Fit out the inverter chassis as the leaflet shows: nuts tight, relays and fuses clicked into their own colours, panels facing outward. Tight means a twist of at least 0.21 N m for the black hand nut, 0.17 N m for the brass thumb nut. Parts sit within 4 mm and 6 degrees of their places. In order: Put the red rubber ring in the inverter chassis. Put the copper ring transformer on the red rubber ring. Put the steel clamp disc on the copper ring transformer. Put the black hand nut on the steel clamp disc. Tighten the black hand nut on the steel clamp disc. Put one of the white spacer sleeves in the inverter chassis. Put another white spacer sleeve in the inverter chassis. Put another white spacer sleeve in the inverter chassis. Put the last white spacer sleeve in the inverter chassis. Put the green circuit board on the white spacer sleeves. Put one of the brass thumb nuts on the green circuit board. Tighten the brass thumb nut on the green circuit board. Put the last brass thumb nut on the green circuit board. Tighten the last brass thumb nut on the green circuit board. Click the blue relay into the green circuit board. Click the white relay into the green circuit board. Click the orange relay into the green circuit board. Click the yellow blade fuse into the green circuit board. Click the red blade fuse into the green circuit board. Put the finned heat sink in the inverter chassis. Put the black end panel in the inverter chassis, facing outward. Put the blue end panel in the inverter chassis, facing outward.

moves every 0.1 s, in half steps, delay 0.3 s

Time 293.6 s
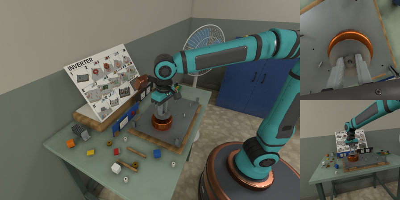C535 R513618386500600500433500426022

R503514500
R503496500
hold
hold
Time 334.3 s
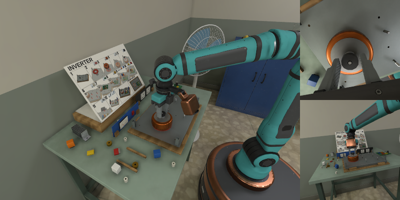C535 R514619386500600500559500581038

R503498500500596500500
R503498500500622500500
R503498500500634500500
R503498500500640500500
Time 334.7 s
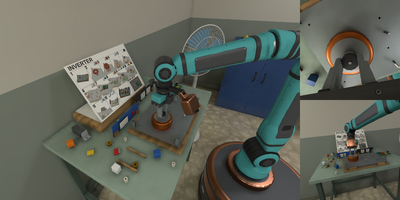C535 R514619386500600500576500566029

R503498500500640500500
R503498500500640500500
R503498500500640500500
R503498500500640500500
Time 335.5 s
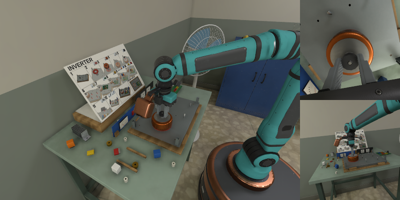C535 R513619386500600500563500422029

R504496498500640500500
R504496498500640500500
R504496498500640500500
R504496498500638500500
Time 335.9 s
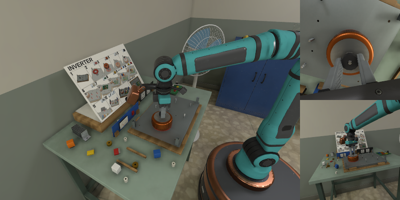C535 R513619386500600500486500401029

R504496498500626500500
R504496498500610500500
R504496498500596500500
R504496498500588500500
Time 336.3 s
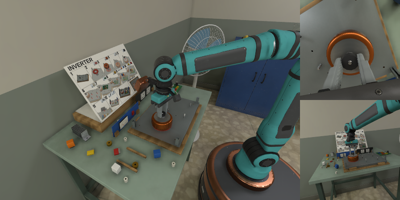C535 R513620386500600500420500441029

R504496498500580500500
R503496497500572500500
R503496497500564500500
R503496497500558500500
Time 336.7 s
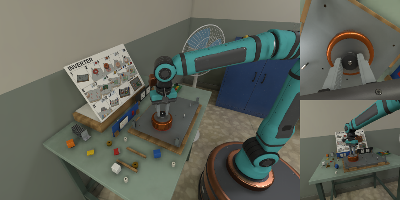C535 R513620386500600500400500490029

R503496497500554500500
R501496498500550500500
R501496498500546500500
R501496498500540500500
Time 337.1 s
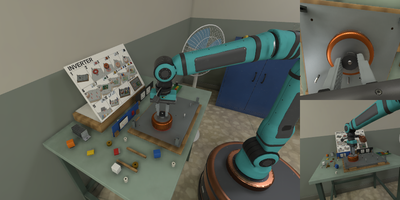C535 R514620386500600500403500525029

R503496497502528501500
hold
hold
hold
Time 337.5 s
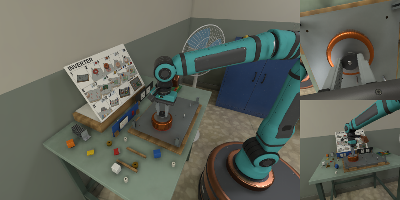C535 R514620386500600500411500546029

hold
R503498500500500500500
hold
hold
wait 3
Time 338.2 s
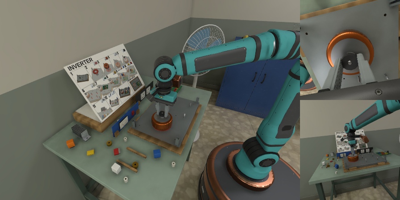C535 R514620386500600500412500548029

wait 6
R503498500500500500514
R503498500500500500507
hold
hold
hold
hold
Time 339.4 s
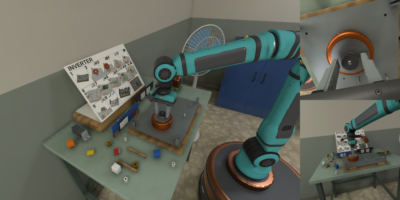C535 R514620386501600500412500548036

hold
R503480500500502500500
R498464499
R480452501500502503500
R455454506503500505500
R414460513506500511500
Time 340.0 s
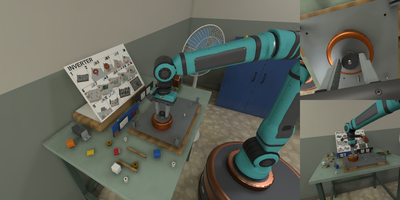C535 R513617386500600500413500549036

R381470516508500515486
R357484519508500518500
R346500523508500518500
R346518531510500516500
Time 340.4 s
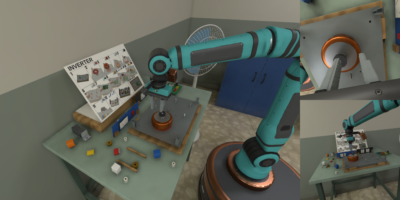C535 R502611387496600503413495549024

R351532538508502515500
R364544541507502514500
R381552540
R409558532503500508500
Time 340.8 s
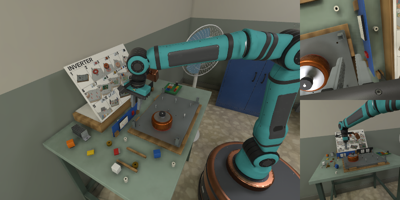C535 R476613392487599508414485548022

R435558523
R464550514
R483536507
R495520503
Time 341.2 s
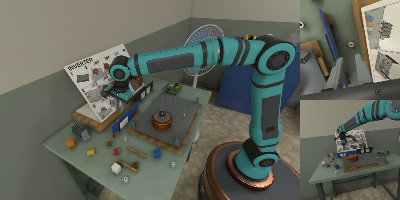C535 R458622397483598510415481548022

hold
hold
hold
hold
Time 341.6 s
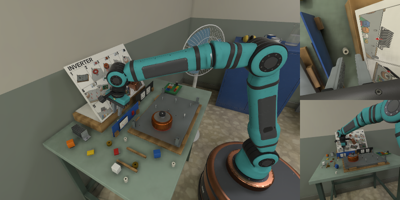C535 R456627398482598510415480548022

R503514500
R503532500502500501500
R503550500
R501554498
R503546500
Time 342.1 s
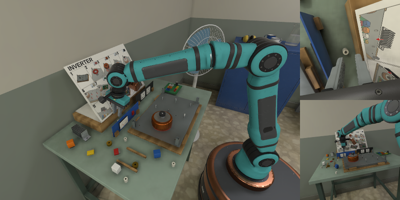C535 R456630398482598510415480548022

R503536500
R503524500
R503518500
R503512500
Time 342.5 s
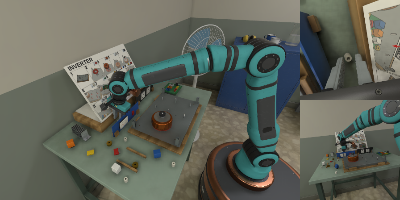C535 R456638398482598510415479548022

R503504500
hold
hold
hold
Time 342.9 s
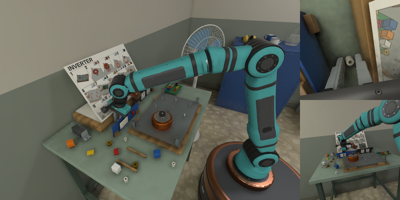C535 R456641398482598510415479548022

hold
R503496500500500500487
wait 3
R501496498500500500496
R501496498500500500504
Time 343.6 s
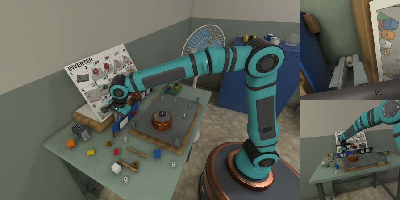C535 R456641398482598510415479548013

hold
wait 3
R503478500
R503460500
R503438500
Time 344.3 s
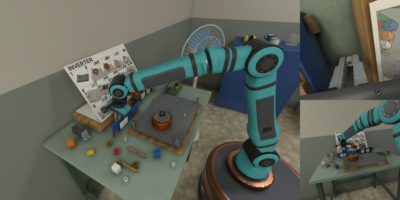C535 R456641398482598510415479548013

R503426500
R503420500
R509420502
R536428504498498499500
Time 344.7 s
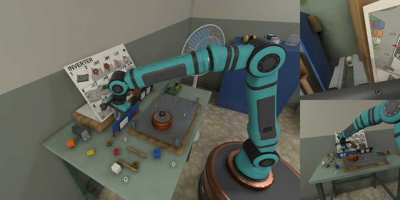C535 R456633398482598510415479548013

R569436509497496495500
R610448513497494492500
R640462515495492488500
R659478518495490488500
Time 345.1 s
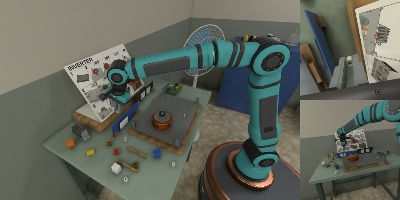C535 R460621399483598510414480547013

R666488519493490486500
R667498520493492486500
R667506520495492485500
R659514518495492485500
